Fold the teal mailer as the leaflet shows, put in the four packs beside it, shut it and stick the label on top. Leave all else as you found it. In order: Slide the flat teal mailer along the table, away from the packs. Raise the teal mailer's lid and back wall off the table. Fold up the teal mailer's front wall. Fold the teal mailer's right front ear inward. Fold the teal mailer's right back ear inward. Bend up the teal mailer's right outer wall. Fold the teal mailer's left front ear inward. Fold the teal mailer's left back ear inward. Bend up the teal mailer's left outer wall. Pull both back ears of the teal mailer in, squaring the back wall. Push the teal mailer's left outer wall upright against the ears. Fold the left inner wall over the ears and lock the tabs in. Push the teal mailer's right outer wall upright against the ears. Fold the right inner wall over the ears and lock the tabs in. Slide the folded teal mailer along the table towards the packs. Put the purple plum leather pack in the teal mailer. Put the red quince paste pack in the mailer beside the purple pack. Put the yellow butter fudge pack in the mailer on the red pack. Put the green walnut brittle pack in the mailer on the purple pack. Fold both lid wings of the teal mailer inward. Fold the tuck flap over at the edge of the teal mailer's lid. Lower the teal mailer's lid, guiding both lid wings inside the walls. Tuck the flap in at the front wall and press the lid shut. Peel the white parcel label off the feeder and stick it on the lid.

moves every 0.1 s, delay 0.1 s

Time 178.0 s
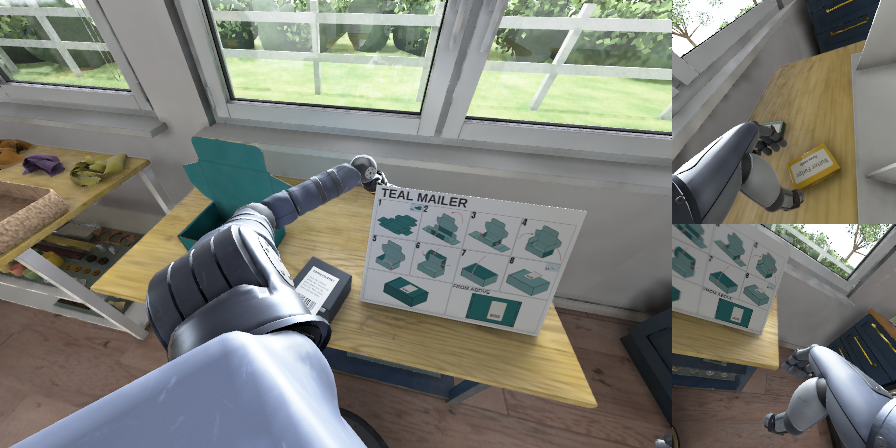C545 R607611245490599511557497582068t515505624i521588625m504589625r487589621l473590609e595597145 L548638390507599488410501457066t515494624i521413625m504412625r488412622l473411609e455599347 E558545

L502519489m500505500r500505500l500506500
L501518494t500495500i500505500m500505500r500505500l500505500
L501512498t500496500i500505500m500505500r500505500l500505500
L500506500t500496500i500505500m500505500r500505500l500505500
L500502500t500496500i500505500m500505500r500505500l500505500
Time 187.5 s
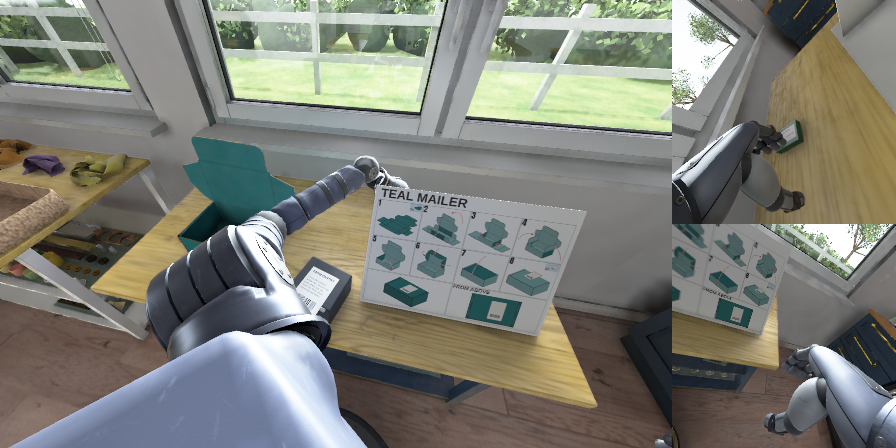C545 R607611244490599511557497582068t515505624i521588625m504589625r487589621l473590609e595597145 L557637406505597524401507493073t515497624i521410626m504409625r488409622l472407608e469602348 E558545

L543495512498515505500
L532495508499511504500
L519496504500507502500
L508499502500503501500
hold
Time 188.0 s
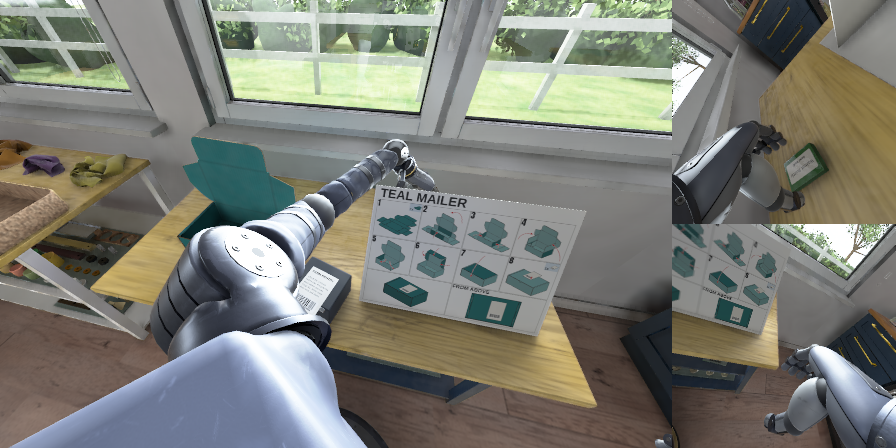C545 R607611245490599511557497582068t515505624i521588625m504589625r487589621l473590609e595597146 L571635410503598521401501511073t515497624i521410626m504409625r488409622l472407608e490595351 E558545

hold
hold
L500506500t500496500i500503500m500504500r500503500l500507501
L500512500t500495500i500504500m500505500r500504500l500508501
L500520500i500504500m500505500l500507501
L500523500t500496500i500504500m500505500r500504500l500506500
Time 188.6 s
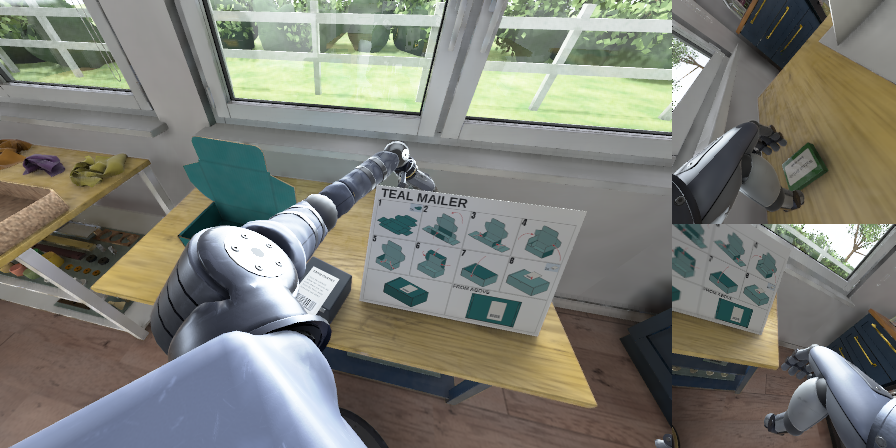C545 R607611245490599511557497582068t515505624i521588625m504589625r487589621l473590609e595597145 L572639410503598521401501511066t515494624i521413626m504413625r488412622l473415609e491596350 E558545

L501519499t500496500i500504500m500505500r500504500l500505500
L500511500t500496500i500504500m500505500r500504500l500505500
Lt500496500i500504500m500505500r500505500l500505500
L500501500t500496500i500505500m500505500r500505500l500505500
Lt500496500m500505500r500505500l500505500
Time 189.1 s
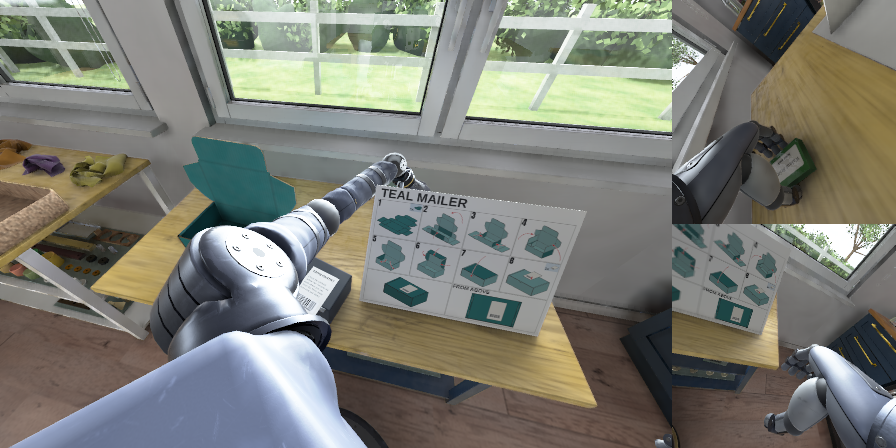C545 R607611245490599511557497582068t515505624i521588625m504589625r487589621l473590609e595598146 L572646410503598521401501511054t515488624i521418626m504420625r488418622l473422609e492598349 E558545

Lt500496500i500505500m500505500r500505500l500505500
L498501500t500501500i500505500m501500500r500505500l500505500
Li500505500m500499500r500506499l500505500
Li500505500r500501499l500505500
Li500506500l500505500
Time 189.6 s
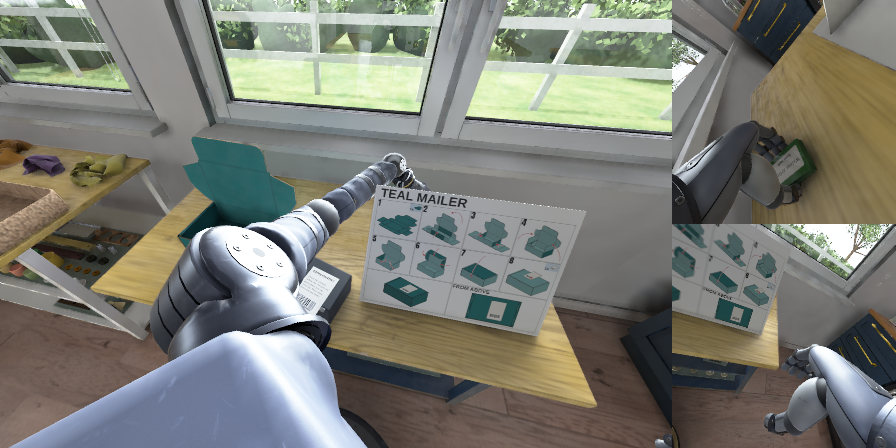C545 R607611245490599511557497582068t515505624i521588625m504589625r487589621l473590609e595597146 L572646410504598521401501511051t515488625i521422626m504422626r488425622l473430609e492598349 E558545

L500497501t500499500r500499500l500505500
L500492501t500498500i500501500m500501500l500502500
L500483500t500493499i500502499m500502499l500493500
L500476499t500489499i500503499r500501500
L500477500t500491499
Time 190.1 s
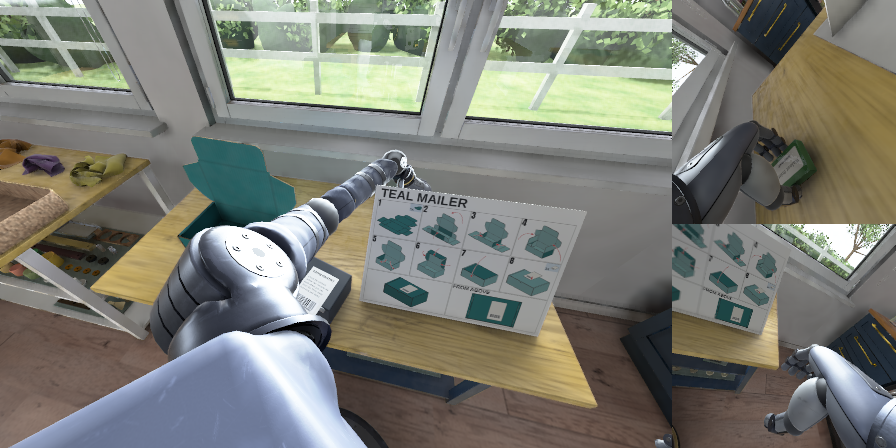C545 R607611244490599511557497582068t515505624i521588625m504589625r487589621l473590609e595597145 L571642410503598521401501511050t515488624i521424626m504423625r488424621l473433609e491597349 E558545

L501484500i500506499m500503500l500499500
L501492500i500507499
Lt501493500
hold
hold
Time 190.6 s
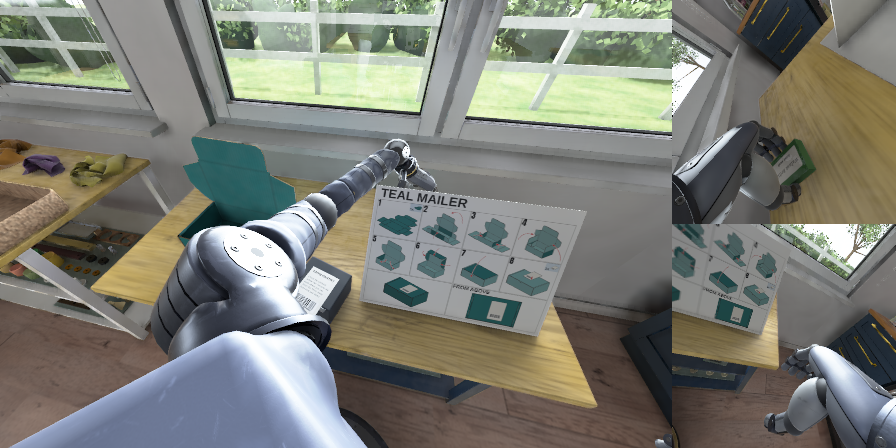C545 R607611245490599511557497582068t515505624i521588625m504589625r487589621l473590609e595597145 L572635410503598521401501511048t515487624i521424625m504424625r488425621l473428609e491595351 E558545

L493495497500501500500
L485489494
L472480491499501501500
L460474487
L455470485498501502500
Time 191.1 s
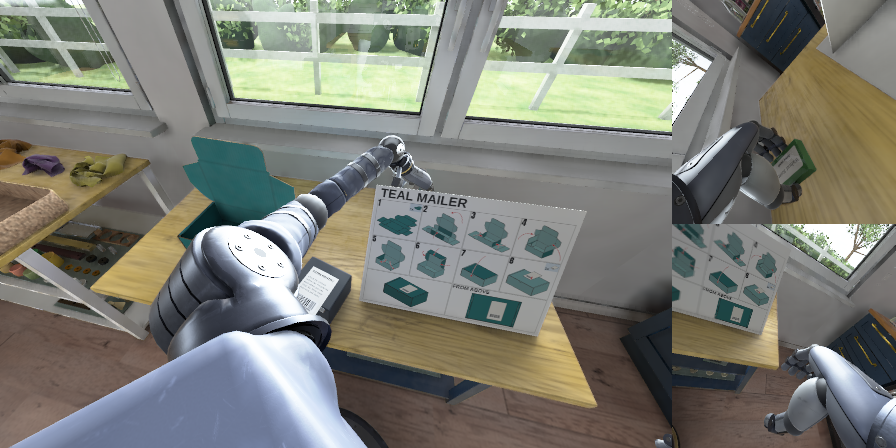C545 R607611245490599511557497582068t515505624i521588625m504589625r487589621l473590609e595597145 L565631408503598520401500512048t515487625i521425625m504424625r488425621l473428609e483596351 E558545

L455469484498502502500
L456468485498502502500
L456468485498502502500
L455468485498501502500
L454469484498501502500
